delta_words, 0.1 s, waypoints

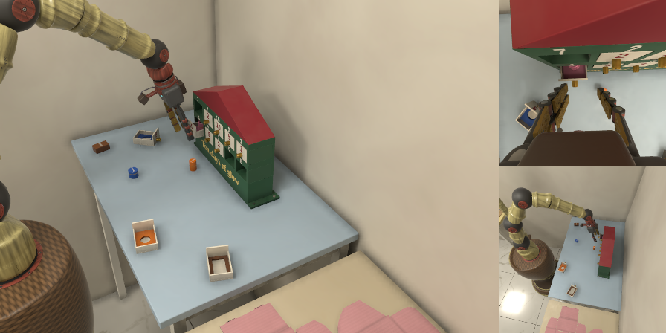R -198 764 1255, 22 96 14, 51 1 -86, 63. Base. Camera 881, 1 59 81, 100 -1 0

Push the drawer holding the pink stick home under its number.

R right 21 away 6 tipaway 0 B501500500
